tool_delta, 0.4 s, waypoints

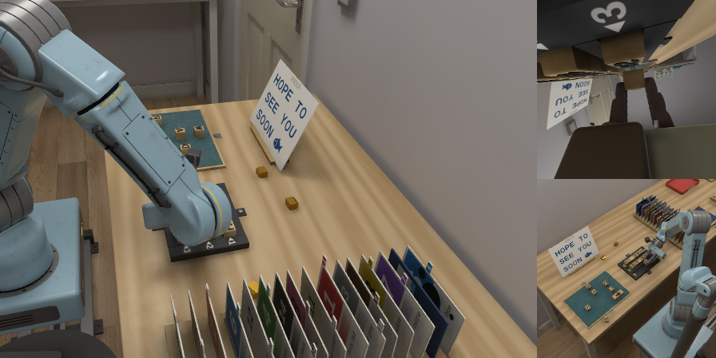R -131 584 722, -25 58 78, -95 1 -31, 23. Camera 632, 3 58 82, 100 -5 0

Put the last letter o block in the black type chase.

R509499504499498500494
